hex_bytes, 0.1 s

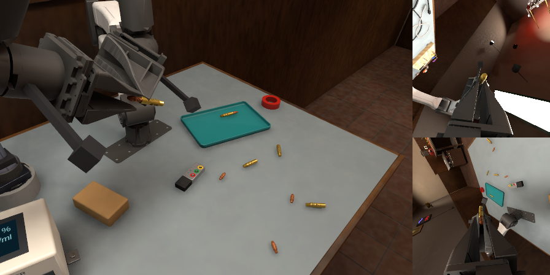R -91 221 354, 57 47 68, -41 87 -26, 19. L -77 234 384, -2 -14 -99, 52 -85 11, 9. Camera 527, 3 62 78, 100 -5 0

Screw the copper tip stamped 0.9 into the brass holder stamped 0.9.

7F17F68057D77F26C0BD9800800800800800800F27
